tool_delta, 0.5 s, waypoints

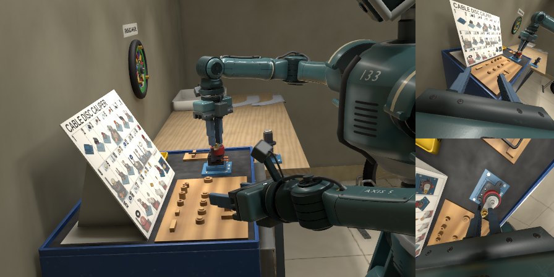R -7 366 1335, 0 100 0, 76 0 65, 16. L 17 322 808, -56 20 80, 82 0 57, 60. Base. Camera 466, -2 26 97, 100 8 0

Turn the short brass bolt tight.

R500501501500500463484 L500500500 B499500500
